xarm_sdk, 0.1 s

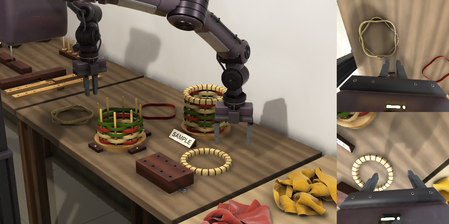R 539 -339 70, 0 0 -100, 71 -71 0, 84. L 368 211 108, 0 0 -100, 99 -11 0, 19. Base. Camera -565 -1444 821, 56 73 -39, 79 -61 -1
right.set_servo_cartesian([539.4, -339.4, 70.0, 179.8, 0.0, 44.9])
right.set_gripper_position(648)
left.set_servo_cartesian([368.0, 211.5, 108.1, -180.0, 0.0, 83.6])
left.set_gripper_position(144)
base.move(0.0, 0.0, 0.0)

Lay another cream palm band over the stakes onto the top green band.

right.set_servo_cartesian([539.5, -339.2, 70.1, 179.8, 0.0, 44.9])
left.set_servo_cartesian([379.0, 237.7, 78.4, -179.9, 0.0, 87.6])
